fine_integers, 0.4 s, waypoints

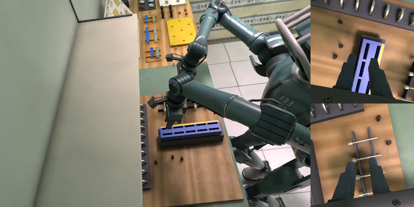R 464 -192 156, 42 0 -91, -1 -100 0, 23. L 519 21 190, 26 0 -97, 0 -100 0, 22. Base. Camera 522 566 969, 4 -64 -77, -99 7 -11
46368,-19170,15641,30652,-90,6765,2265,51946,2143,19002,-31123,53,-4054,2245,0,0,0

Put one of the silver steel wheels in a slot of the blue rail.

46384,-19166,15640,30649,-92,6764,2265,61275,1174,8439,-30744,152,-6686,2245,-3,0,0
